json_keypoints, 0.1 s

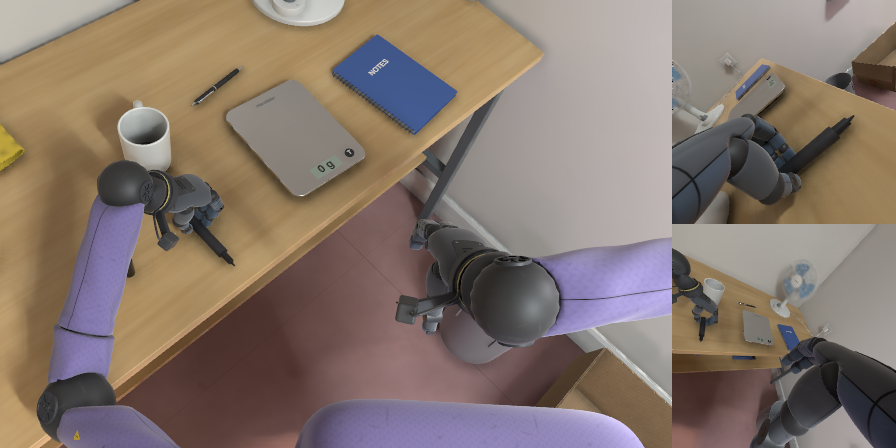R 407 77 309, 0 0 -100, 100 0 0, 83, tips 17 -11 104, 26 92 107, 7 92 107. L 624 368 15, 0 0 -100, -71 71 0, 12, tips 17 -24 106, 26 -52 106, 7 -52 106. Camera 96 283 948, 50 -13 -86, 1 -99 16
{"right": {"points": [406.9, 77.5, 428.9, 355.2, 77.3, 309.0, 457.8, 77.3, 308.7], "thumb": [16.7, -10.8, 104.2], "index": [26.3, 91.7, 106.6], "middle": [7.2, 91.7, 106.6]}, "left": {"points": [624.1, 368.2, 135.2, 612.1, 379.3, 15.2, 635.0, 356.2, 15.2], "thumb": [16.7, -24.3, 105.5], "index": [26.3, -52.4, 106.3], "middle": [7.2, -52.4, 106.3]}}

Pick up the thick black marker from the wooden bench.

{"right": {"points": [409.2, 76.4, 428.2, 357.9, 78.1, 308.2, 460.5, 78.6, 308.3], "thumb": [16.7, -5.8, 104.7], "index": [26.3, 86.2, 106.6], "middle": [7.2, 86.2, 106.6]}, "left": {"points": [624.3, 368.3, 138.7, 616.7, 374.9, 18.7, 631.0, 360.6, 18.8], "thumb": [18.6, -43.1, 99.2], "index": [26.3, -39.7, 100.5], "middle": [7.2, -44.7, 103.5]}}
